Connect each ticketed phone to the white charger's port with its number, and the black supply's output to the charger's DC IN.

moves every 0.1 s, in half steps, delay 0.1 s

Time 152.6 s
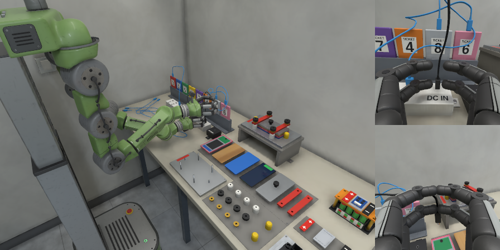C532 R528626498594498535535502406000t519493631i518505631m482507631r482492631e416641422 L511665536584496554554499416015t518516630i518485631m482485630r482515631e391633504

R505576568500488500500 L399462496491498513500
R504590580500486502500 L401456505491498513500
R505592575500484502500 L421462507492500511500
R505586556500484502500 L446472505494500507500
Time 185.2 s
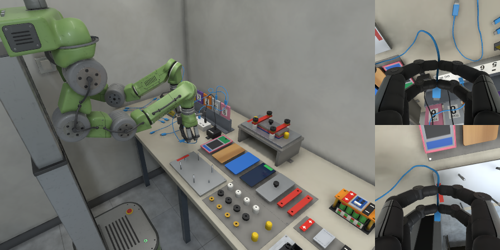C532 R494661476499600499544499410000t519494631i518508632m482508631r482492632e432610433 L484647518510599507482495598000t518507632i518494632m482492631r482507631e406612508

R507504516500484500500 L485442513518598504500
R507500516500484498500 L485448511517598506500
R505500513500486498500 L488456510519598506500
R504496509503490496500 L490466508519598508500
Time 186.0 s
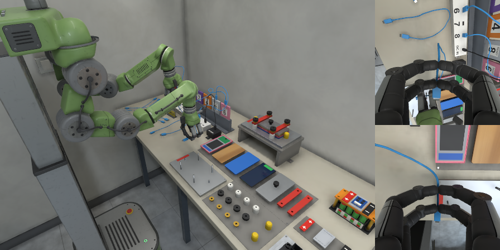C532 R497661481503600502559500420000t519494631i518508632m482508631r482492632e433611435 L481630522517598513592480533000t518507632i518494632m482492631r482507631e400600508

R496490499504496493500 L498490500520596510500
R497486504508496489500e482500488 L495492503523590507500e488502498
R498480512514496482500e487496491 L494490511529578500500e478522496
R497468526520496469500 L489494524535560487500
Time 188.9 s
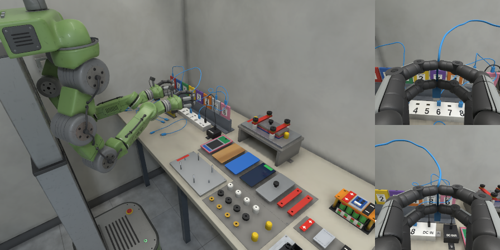C532 R501624518581501559559494419000t519494631i518508632m482508631r482493632e412633414 L474624557580495560560500420000t518507632i518494632m482492631r482507631e349633502

B493525500
L491498504 B489539500
B486550500
B483558500
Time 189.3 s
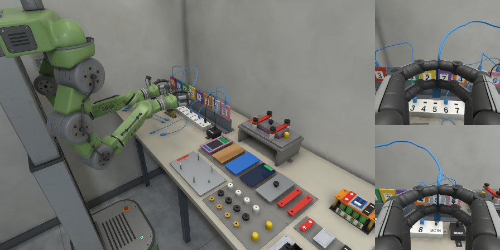C532 R493624524581501559559495419000t519494631i518508632m482508631r482493632e405633420 L466624564580495560560500420000t518507632i518494632m482492631r482507631e342633508

B483560500
B483560500
B484556499
B486548499
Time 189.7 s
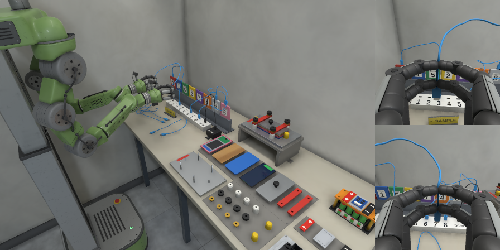C532 R471624542581501559559494419000t519494631i518508632m482508631r482493632e385633436 L445624581580495560560500420000t518507632i518494632m482492631r482507631e323633524

B489537500
B493525501
R506500493 B496512500
hold
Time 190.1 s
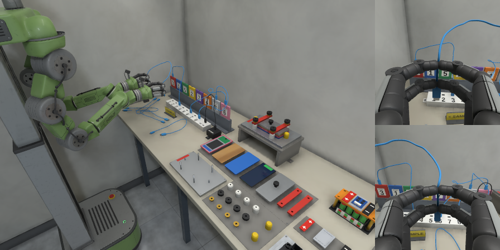C532 R460624552581501559559494419000t519494631i518508632m482508631r482493632e372633447 L433624591580495560560500420000t518507632i518494632m482492631r482507631e309633535

hold
hold
hold
hold
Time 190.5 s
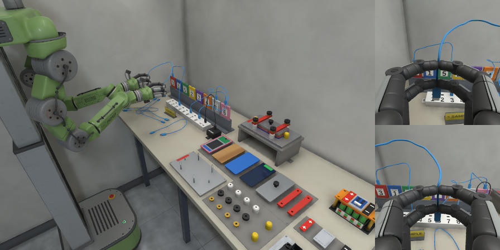C532 R461624550581501559559494419000t519494631i518508632m482508631r482493632e372633447 L435624589580495560560500420000t518507632i518494632m482492631r482507631e309633535

hold
hold
hold
hold
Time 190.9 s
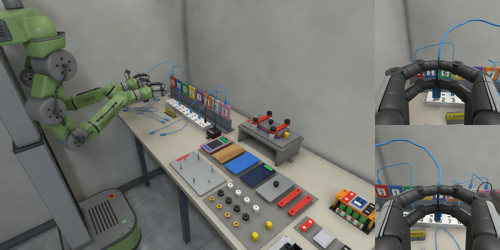C532 R460624551581501559559494419000t519494631i518508632m482508631r482493632e372633448 L434624590580495560560500420000t518507632i518494632m482492631r482507631e309633535

hold
hold
R514498511 L513498509500498500500
R534498523500502500500 L531498520
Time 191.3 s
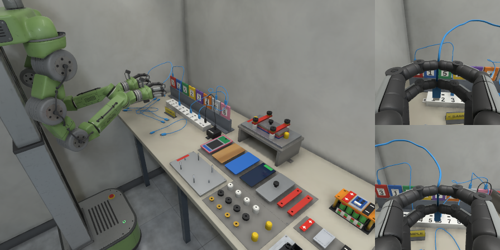C532 R461624551581501559559494419000t519494631i518508632m482508631r482493632e372633448 L434624590580495560560500420000t518507632i518494632m482492631r482507631e309633535

R565500542500504500500 L560498539500496502500
R588500559500504500500t500505497i500491495m500492496r500509495 L582502551499494504500
R601498575500504500500 L596506558499492504500
R601498586500504500500t500506496i500490494m500491494r500510493 L599516557499492504500
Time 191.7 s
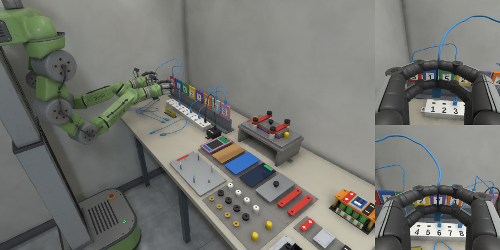C532 R475624560582501557557494418000t519494631i518508632m482508632r482493632e379633459 L447624599578496563563501422000t518507632i518494632m482492631r482507631e322633538

R587498597t500507495i500489493m500489493r500511492 L591538547
R572498606500500500500t500508495i500488492m500488493r500513492 L577560532498498502500
R560498616t500508494i500486491m500487492r500514491 L564586517498500502500
R552500615500498500500t500509494m500486491r500515490 L556598507500502502500
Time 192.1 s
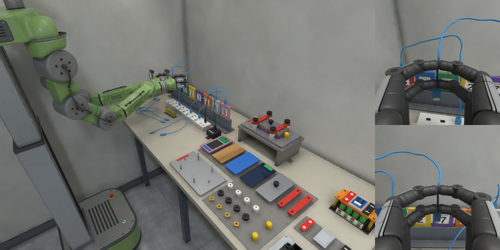C532 R493624581583500555555494417000t519495631i518508632m482508631r482493632e394629481 L466633608576497565565501424000t518507632i518494632m482492631r482507631e342633544

R543506599 L544598503500506502500
R534516576 L532586502500510500500
R519520547500496502500 L518568502500512500500
R506516522 L508552500500512500500
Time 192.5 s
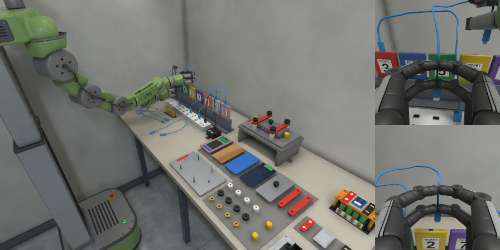C532 R503626599583500556556494417000t519495631i518508632m482508631r482493632e406621499 L474653609578497562562502422000t518507632i518494632m482492631r482507631e353633547

R499508504t500508495i500487492m500488492r500513491 L500534500498510500500
Rt500505497i500491495m500491495r500510494 L498522500498508500500
R498498498i500492495m500492496r500508495 L498508498500504502500
hold
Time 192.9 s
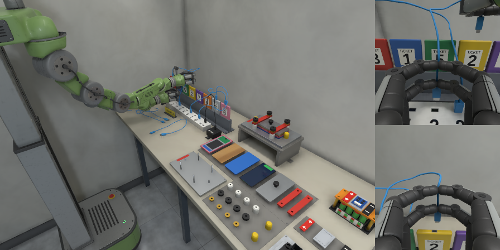C532 R503628601582500557557494418000t519495631i518508632m482508631r482493632e408619502 L475659609582498557557501418000t518507632i518494632m482492631r482507631e355633550

hold
hold
hold
L498498498
